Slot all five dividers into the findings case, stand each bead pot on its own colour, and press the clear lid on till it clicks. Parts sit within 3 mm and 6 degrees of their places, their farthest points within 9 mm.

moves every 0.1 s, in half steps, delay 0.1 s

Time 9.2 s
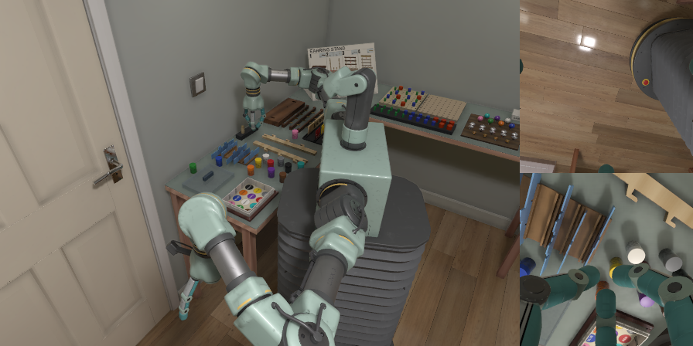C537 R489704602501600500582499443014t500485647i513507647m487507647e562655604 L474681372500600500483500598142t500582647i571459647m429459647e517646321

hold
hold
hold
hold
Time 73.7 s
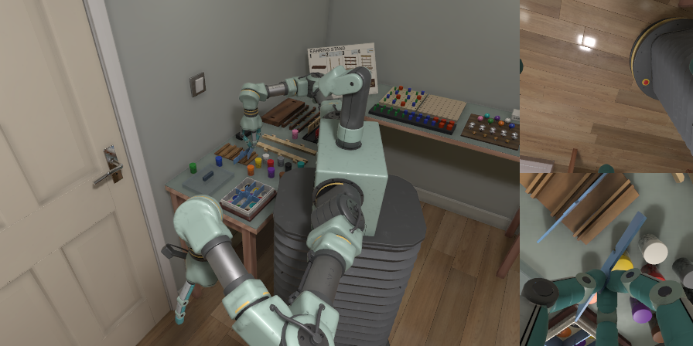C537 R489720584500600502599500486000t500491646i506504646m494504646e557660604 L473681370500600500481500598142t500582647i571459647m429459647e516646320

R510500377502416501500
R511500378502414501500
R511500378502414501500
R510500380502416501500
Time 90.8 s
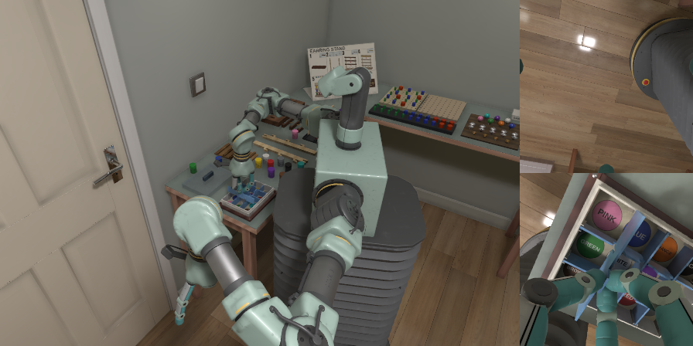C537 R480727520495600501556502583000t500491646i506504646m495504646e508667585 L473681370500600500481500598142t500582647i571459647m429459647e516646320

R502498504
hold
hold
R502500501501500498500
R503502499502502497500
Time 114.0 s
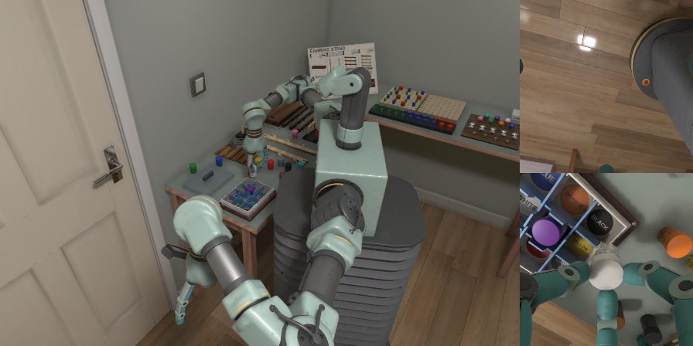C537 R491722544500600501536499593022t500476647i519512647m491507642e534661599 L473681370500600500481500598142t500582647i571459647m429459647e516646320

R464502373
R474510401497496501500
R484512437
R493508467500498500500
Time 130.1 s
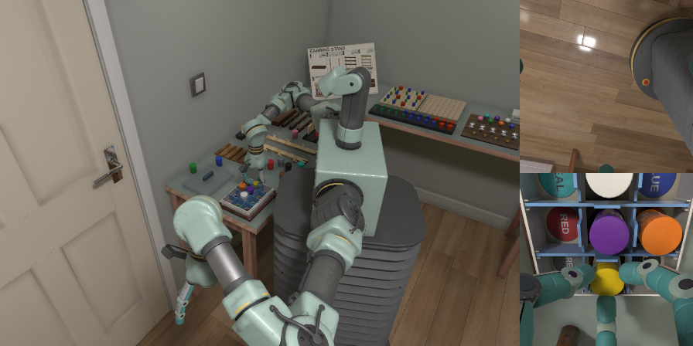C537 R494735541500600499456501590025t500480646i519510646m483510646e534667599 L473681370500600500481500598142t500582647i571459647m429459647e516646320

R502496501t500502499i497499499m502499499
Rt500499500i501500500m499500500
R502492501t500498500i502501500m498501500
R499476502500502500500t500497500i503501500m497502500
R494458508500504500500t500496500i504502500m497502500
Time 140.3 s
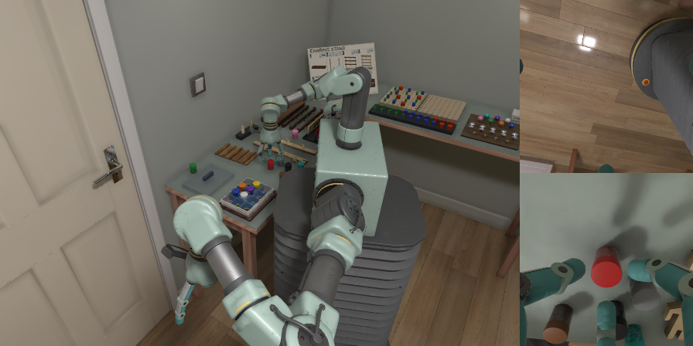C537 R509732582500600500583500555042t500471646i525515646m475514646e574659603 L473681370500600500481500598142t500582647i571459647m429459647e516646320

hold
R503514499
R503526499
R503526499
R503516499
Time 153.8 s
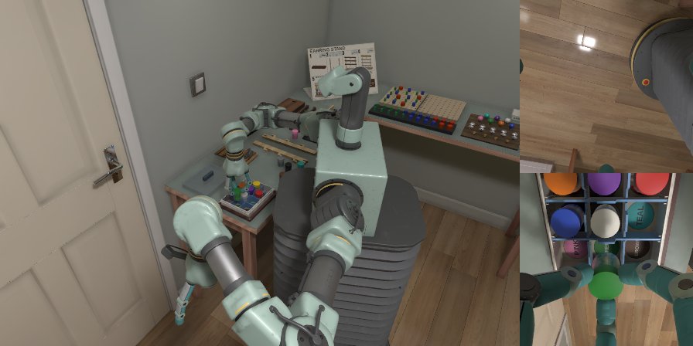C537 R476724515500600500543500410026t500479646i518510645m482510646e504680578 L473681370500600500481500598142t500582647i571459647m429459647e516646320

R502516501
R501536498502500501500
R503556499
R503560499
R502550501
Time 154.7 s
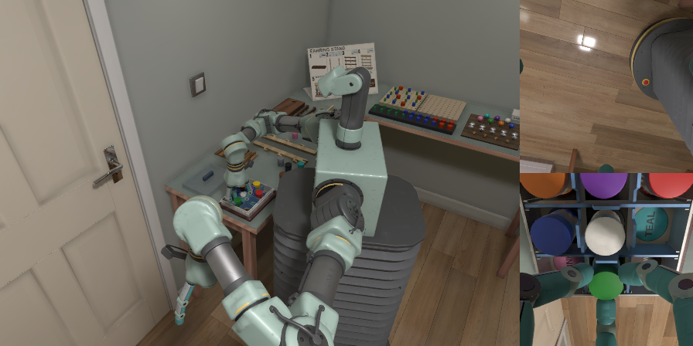C537 R476735515499600501543501410026t500479646i518510645m482510646e506687577 L473681370500600500481500598142t500582647i571459647m429459647e516646320

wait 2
Rt500503499i498498499m503498499
R502496501t500499500i499500500m501500500
Rt500498500i501501500m499501500
R503492502500498500500t500497500i502502500m498501500
R505474503t500497500i504502500m497502500
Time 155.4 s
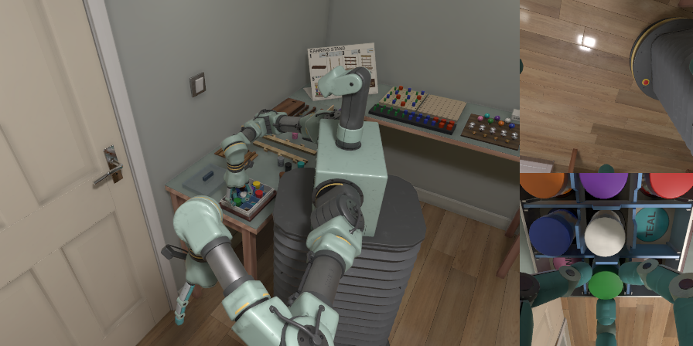C537 R476736515499600501543501410029t500477646i519510646m480511646e506687578 L473681370500600500481500598142t500582647i571459647m429459647e516646320

R511456512500494500500t500495500i505503500m495503500
R535454542500486500500
R563464578500476500500t500497500i503502501
R587480608498468499500
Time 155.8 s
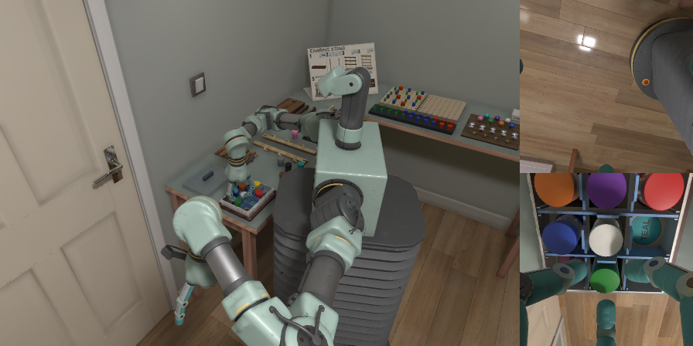C537 R479730518499600501547501412039t500472646i524513646m476514646e507683580 L473681370500600501481500598142t500582647i571459647m429459647e516646320

R597490622498464499500
R601496627500464500500
R602498625500462500500i500501500
R600498624501462498500
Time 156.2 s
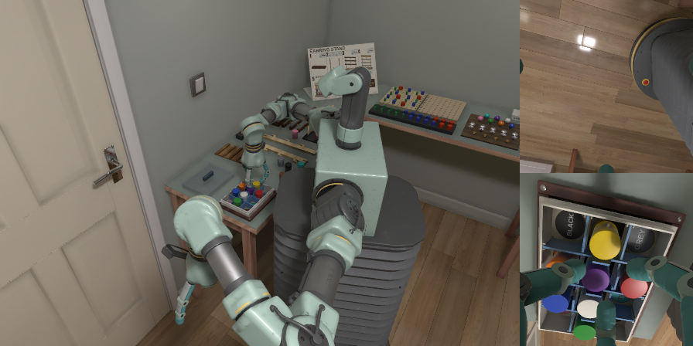C537 R496729540499600500566501424041t500472646i525514647m475514646e536675598 L473681370500600500481500598142t500582647i571459647m429459647e516646320

R601500622501462498500
R604498622501464498500
R608498620500464500500
R610500613500464500500
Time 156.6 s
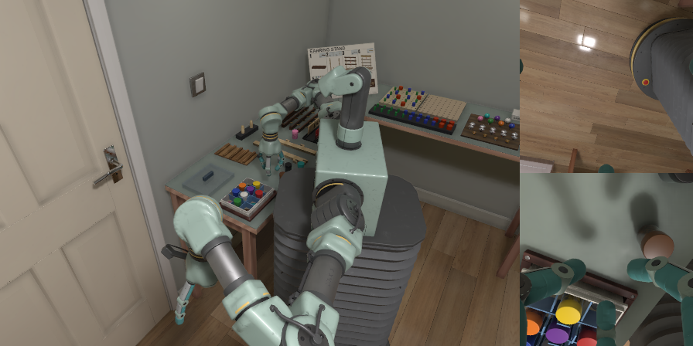C537 R510729557500600500578500438041t500472646i525515647m475514646e559666603 L473681370500600500481500598142t500582647i571459647m429459647e516646320

R605504603500466500500
R583512577500474500500
R557520552502482501500
R530518527
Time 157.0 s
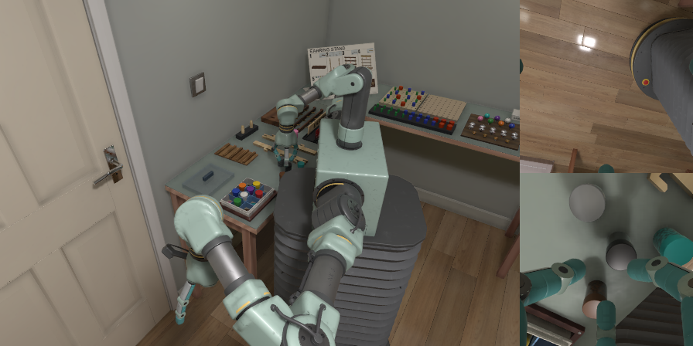C537 R526730573500600500588500453041t500472646i525515647m475514646e585650601 L473681370500600500481500598142t500582647i571459647m429459647e516646320

hold
R507504504500498500500
R504500501
hold
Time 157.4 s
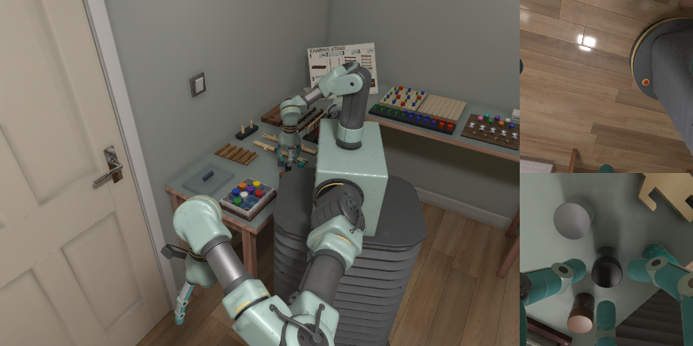C537 R528733576500600500589500455041t500472646i525515647m475514646e589648600 L473681370500600500481500598142t500582647i571459647m429459647e516646320

hold
R501514498
R501526498
R501526498
R500516500501500498500
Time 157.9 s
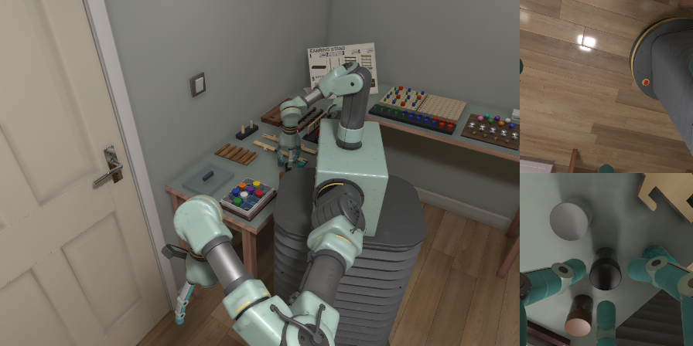C537 R528734575500600500590500455041t500472646i525515647m475514646e588648600 L473681370500600500481500598142t500582647i571459647m429459647e516646320

hold
hold
hold
hold
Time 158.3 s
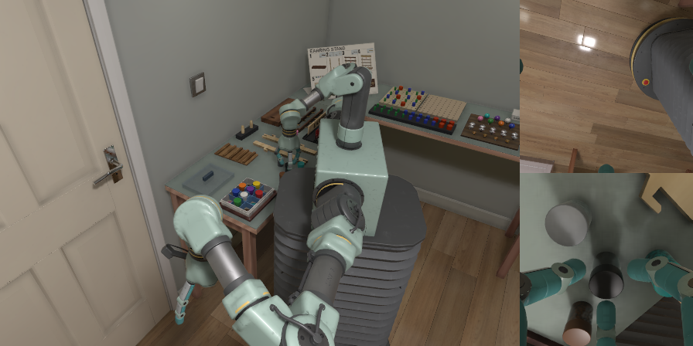C537 R528737575500600500590500455041t500472646i525515647m475514646e587649600 L473681370500600500481500598142t500582647i571459647m429459647e516646320

hold
hold
R501496498
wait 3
R503498499t500504500i497498500m503499500
Rt500511500i491494500m509495500
Rt500503499i496497498m504498499
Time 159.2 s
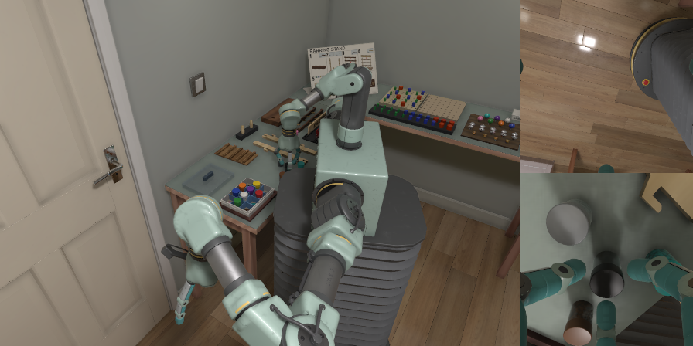C537 R528736575500600500590500455038t500474646i523514647m477514646e587649600 L473681370500600500481500598142t500582647i571459647m429459647e516646320

Rt500501500i498499500m501499500
Rt500499500m504498500
Rt500499501i501501501m503498501
hold
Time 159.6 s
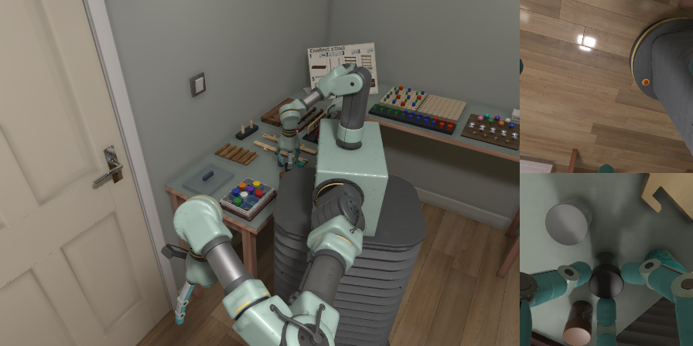C537 R528736575500600500590500455030t500477646i520512646m480511646e587649601 L473681370500600500481500598142t500582647i571459647m429459647e516646320

Rt500502499i497498499m501499499
Rt500506498i492495497m505497497
Ri494496498m504498498
R501494498i494497498m505497498
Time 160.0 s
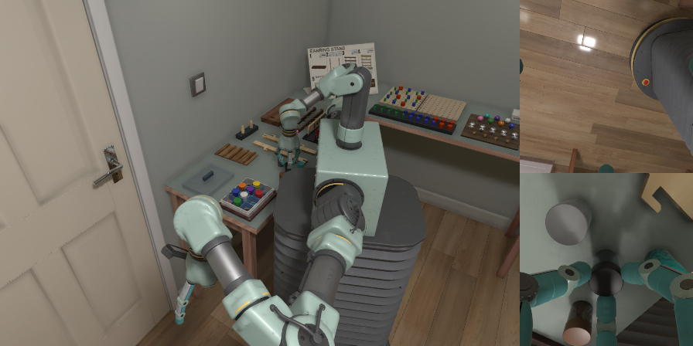C537 R528736575500600500590500455026t500478646i519511646m483509646e587649600 L473681370500600500481500598142t500582647i571459647m429459647e516646320

R501478498t500505498i494496497m506497497
R501456498t500506498i493495497m506496497
R494426494500496500500e515494496
R481408485499494502500m506496497
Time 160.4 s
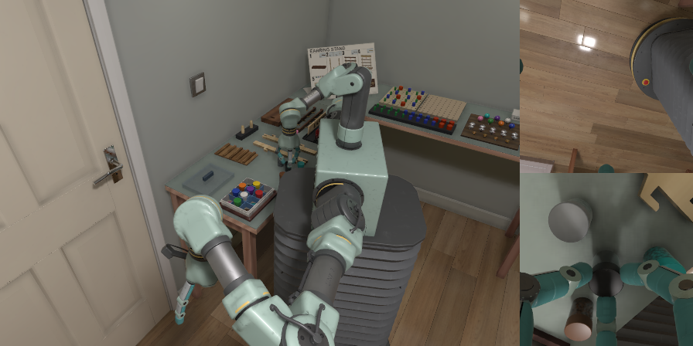C537 R528734575500600500589500455025t500478646i518511646m484509646e588648600 L473681370500600500481500598142t500582647i571459647m429459647e516646320

R449422464499492502500i492495497m507496497
R418452443500492500500t500507498
R394480428500492500500t500508497i491494496m508495496
R383492423500492500500i490494495m509495496
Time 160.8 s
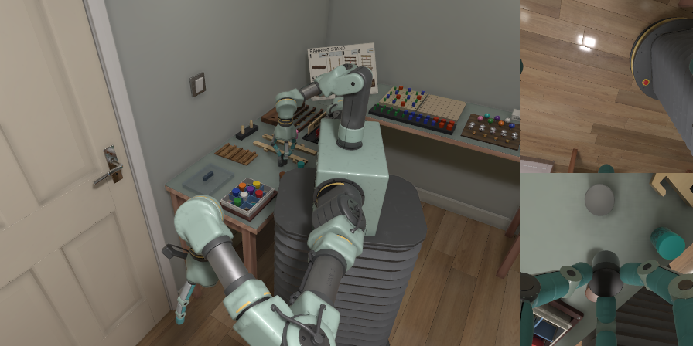C537 R519722569500600500591500459025t500478646i518511646m484509646e577655603 L473681370500600500481500598142t500582647i571459647m429459647e516646320

R382496422500492500500
R383498420500492500500
R387498420499492502500
R396500426499492502500
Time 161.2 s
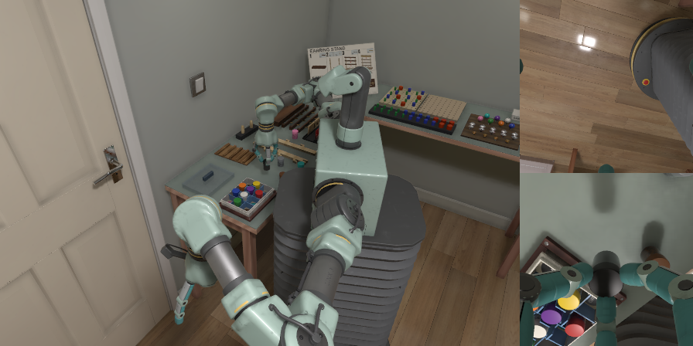C537 R502721559500600500593500463025t500479646i518511646m484509646e556666603 L473681371500600500481500598142t500582647i571459647m429459647e516646320

R417506440
R441510459500494500500
R468510476
hold
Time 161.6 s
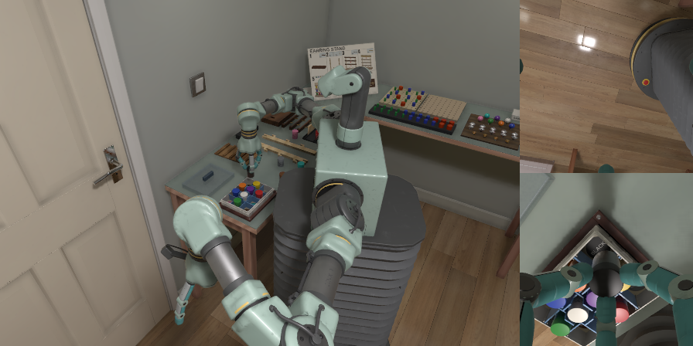C537 R487722548500600500594500466025t500479646i518511646m484509646e536673598 L473681370500600500481500598142t500582647i571459647m429459647e516646320

hold
hold
hold
R503518499503500502500
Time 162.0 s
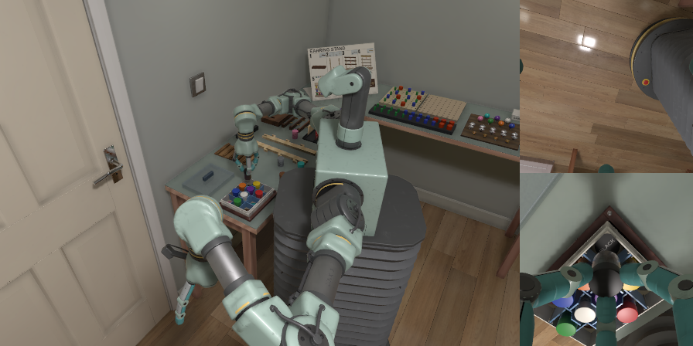C537 R485723547500600500595500467025t500479646i518511646m484509646e533674597 L473681370500600500481500598142t500582647i571459647m429459647e516646320

R506538499
R506554499503500502500
R506558499
R503548499
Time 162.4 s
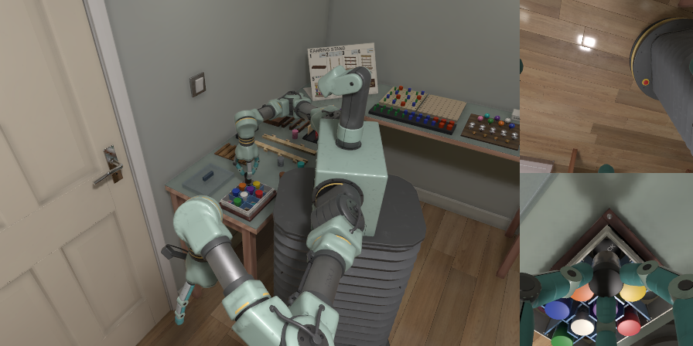C537 R485730547499600501595501468025t500479646i518511646m484509646e534676597 L473681370500600500481500598142t500582647i571459647m429459647e516646320

R503534499
R502518501
hold
hold
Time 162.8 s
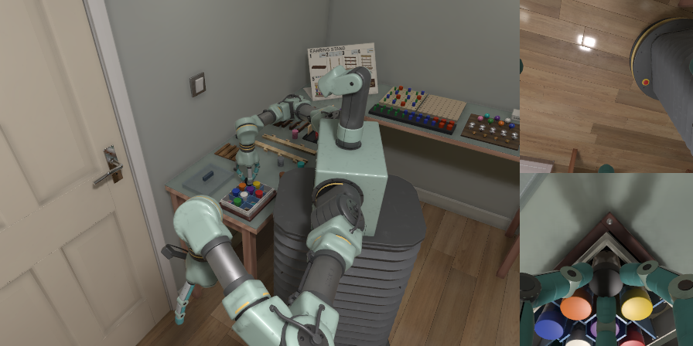C537 R485735547499600502595501467025t500479646i518511646m484509646e535680596 L473681370500600500481500598142t500582647i571459647m429459647e516646320

R503498499
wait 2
Rt500504498i495496498m505498498
R502496501t500499500i499500500m501500500
Rt500498500i501501500m499501500
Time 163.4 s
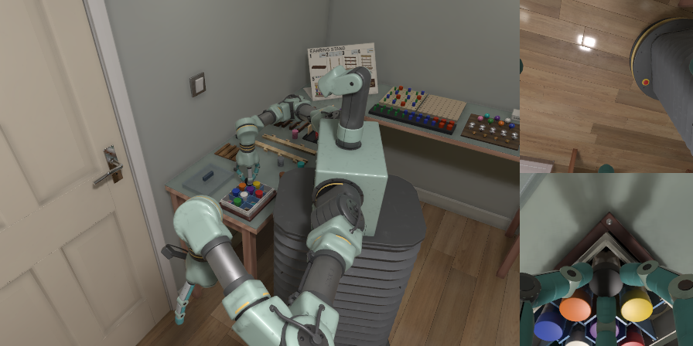C537 R485736547499600502595501467026t500478646i518511646m484509646e535680596 L473681370500600500481500598142t500582647i571459647m429459647e516646320

R502492501t500498500i502502500m497501500
R503472499t500497500i503502500m497502500
R504448505500502500500t500495500i505503500m494504500
R520436535500508500500i505502500m494504500
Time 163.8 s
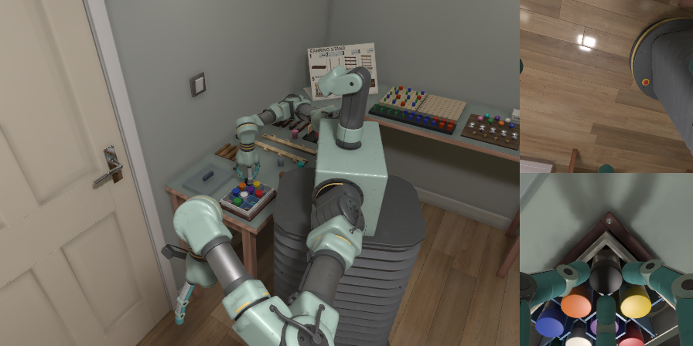C537 R485733547499600501595501467032t500475646i521513647m481511646e535679596 L473681370500600500481500598142t500582647i571459647m429459647e516646320

R538436569500514500500
R560456605500516500500
R572474627499518502500m499501501
R580490640500518500500
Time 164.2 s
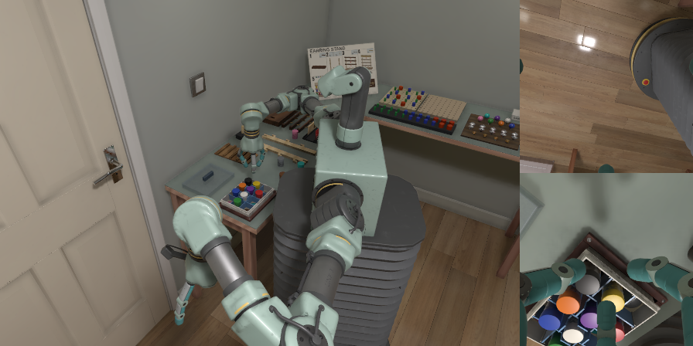C537 R491725558499600502592501461041t500471647i525515647m476514646e543672600 L473681370500600500481500598142t500582647i571459647m429459647e516646320

R580496644500518500500
R580498644500518500500
R580496644500518500500
R581496645500518500500e607434487
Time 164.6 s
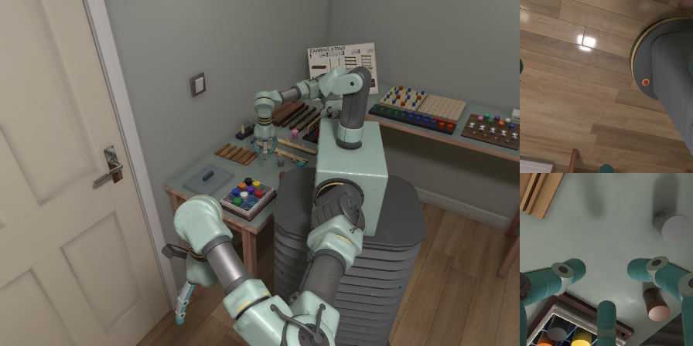C537 R506724584499600501587501451042t500471647i525515647m475515647e573657603 L473681370500600500481500598142t500582647i571459647m429459647e516646320

R581496645500518500500
R582498643500518500500
R582498643500518500500
R582498643500518500500
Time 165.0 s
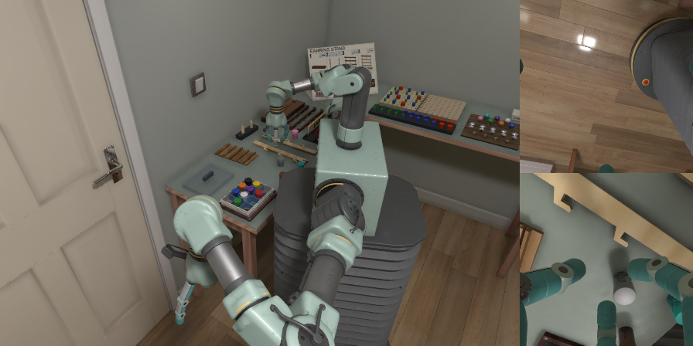C537 R517724604499600500582501443042t500471647i525515647m475515647e584650601 L473681370500600500481500598142t500582647i571459647m429459647e516646320

R580496644500518500500
R580496644500518500500
R581498642500518500500e509500497
R578510636503518499500e496510502
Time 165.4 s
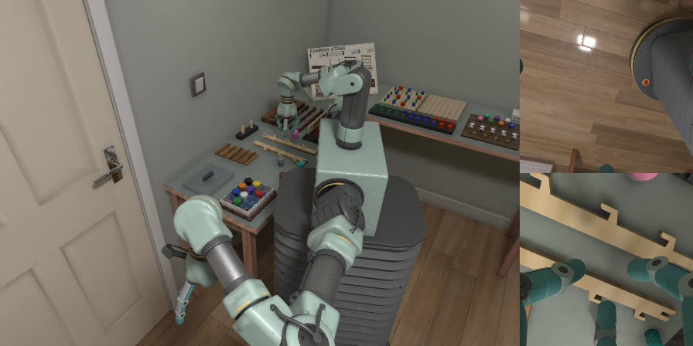C537 R530724628500600499576500435042t500471647i525515647m475515647e591646599 L473681370500600500481500598142t500582647i571459647m429459647e516646320

R569524620503518499500e486524507
R548540583503514499500e479526510
R528546545500510500500e480524508
R509536516e484516506
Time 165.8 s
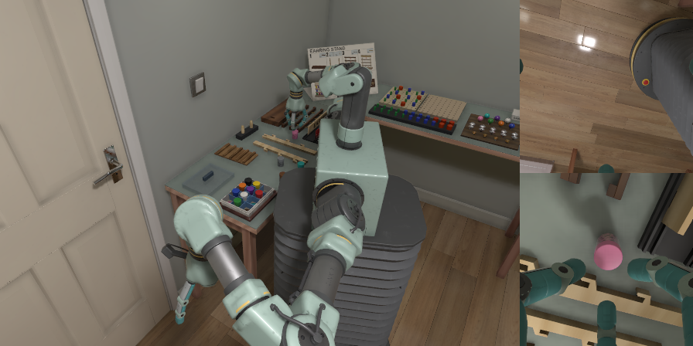C537 R540729646500600500570500428042t500471647i525515647m475515647e590648600 L473681371500600500481500598142t500582647i571459647m429459647e516646320

R505520503
hold
hold
hold
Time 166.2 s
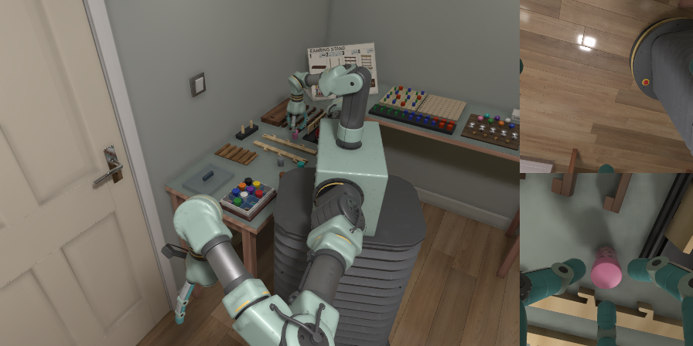C537 R541733647500600500569500427042t500471647i525515647m475515647e588650600 L473681371500600500481500598142t500582647i571459647m429459647e516646320

hold
R499512497
R499524497503500499500
R499526497
hold
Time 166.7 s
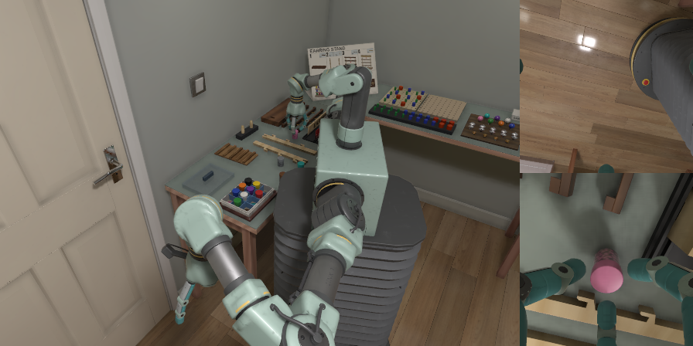C537 R541735647500600500569500427042t500471647i525515647m475515647e587651601 L473681371500600500481500598142t500582647i571459647m429459647e516646320

hold
hold
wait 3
Rt500508500i493496500m508495500
Rt500502500i498499500m503498499
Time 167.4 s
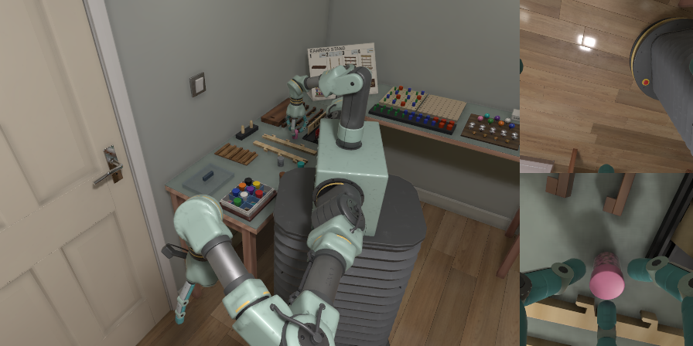C537 R540737647500600501569501427042t500471647i525515647m475515647e587651601 L473681371500600500481500598142t500582647i571459647m429459647e516646320

Rt500505498i493496497m507495497
Rt500505500i496497500m505497500
Rt500504501m503498501
Ri503501501m498501501
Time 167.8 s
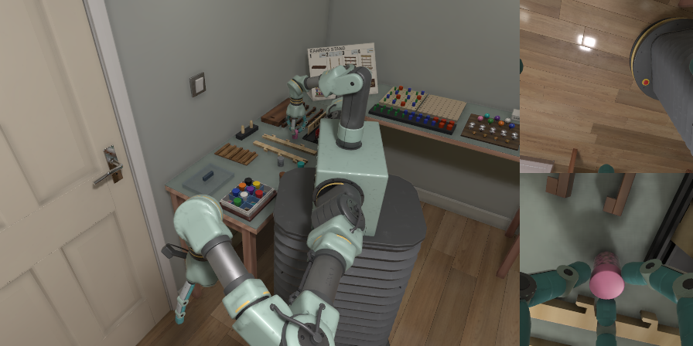C537 R540737647500600501569501427028t500477646i519511645m482510646e587651601 L473681371500600500481500598142t500582647i571459647m429459647e516646320

Rt500500499i498499499m502499498
Rt500504497i493496496m507496496
Rt500507496i490494495m511494495
Ri491495496m509495496
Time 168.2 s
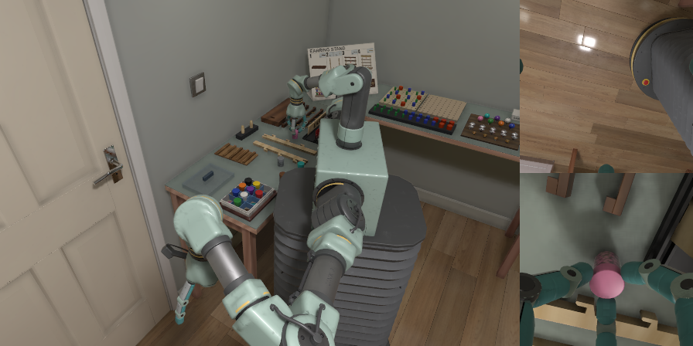C537 R541737647500600501569501427026t500479646i519511646m483510646e587651601 L473681371500600500481500598142t500582647i571459647m429459647e516646320

R502484497
R502460497
R501426496
R497390491t500506498
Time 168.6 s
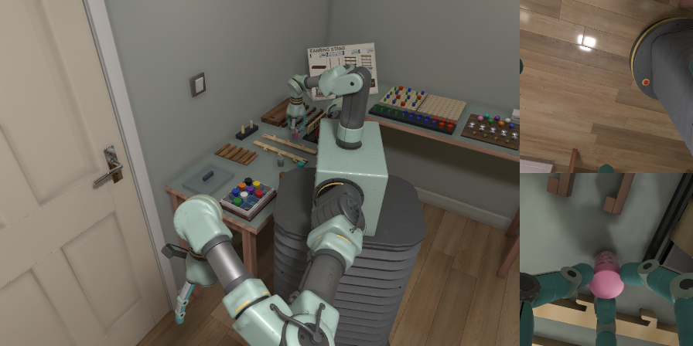C537 R541735647500600501569501427025t500479646i519510645m483510645e587650600 L473681371500600500481500598142t500582647i571459647m429459647e516646320

R483388465500502500500
R460416426
R440454388
R427480368e500500500
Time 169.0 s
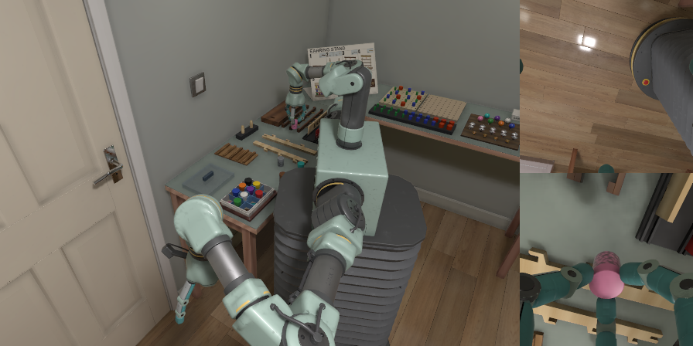C537 R537719640500600501568501427025t500479646i519510645m483510645e592644598 L473681371500600500481500598142t500582647i571459647m429459647e516646320

R423490360e489512505
R421494359499502502500
R422496357
R422496357
